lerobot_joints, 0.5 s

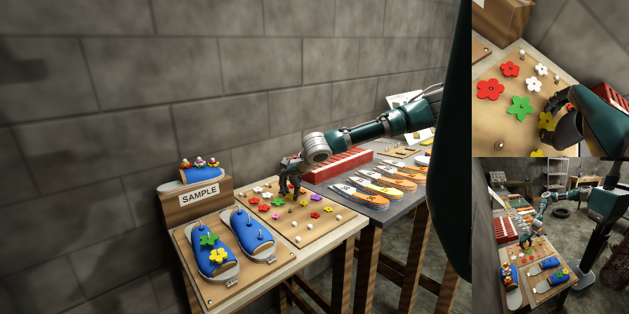R joints 71 46 -96 98 37 -55 70, 597 -148 27, 0 -1 -100, 100 1 0, 31, tips 15 23 125, 24 69 126, 7 69 126, -10 40 66, -21 39 59. Torso joints 723. Base. Camera 39 289 419, 87 -38 -32, -42 -90 -10
{"j1.pos": 71.5, "j2.pos": 46.2, "j3.pos": -95.9, "j4.pos": 97.5, "j5.pos": 37.2, "j6.pos": -55.1, "j7.pos": 70.4, "grip.pos": 32, "thumb_x.pos": 14.7, "thumb_y.pos": 23.1, "thumb_z.pos": 124.5, "index_x.pos": 24.0, "index_y.pos": 68.5, "index_z.pos": 125.6, "middle_x.pos": 6.7, "middle_y.pos": 69.3, "middle_z.pos": 125.9, "ring_x.pos": -9.6, "ring_y.pos": 40.4, "ring_z.pos": 65.8, "little_x.pos": -21.5, "little_y.pos": 39.5, "little_z.pos": 59.2, "t1.pos": 723.5, "forward.pos": 0.0, "left.pos": 0.0, "turn_left.pos": 0.0}

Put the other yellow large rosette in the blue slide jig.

{"j1.pos": 71.5, "j2.pos": 46.2, "j3.pos": -95.9, "j4.pos": 97.5, "j5.pos": 37.2, "j6.pos": -55.2, "j7.pos": 70.4, "grip.pos": 16, "thumb_x.pos": 15.6, "thumb_y.pos": 31.6, "thumb_z.pos": 122.0, "index_x.pos": 23.2, "index_y.pos": 65.6, "index_z.pos": 124.3, "middle_x.pos": 5.8, "middle_y.pos": 66.6, "middle_z.pos": 123.3, "ring_x.pos": -9.6, "ring_y.pos": 40.4, "ring_z.pos": 62.8, "little_x.pos": -20.5, "little_y.pos": 39.5, "little_z.pos": 56.2, "t1.pos": 723.5, "forward.pos": 0.0, "left.pos": -0.1, "turn_left.pos": 0.0}
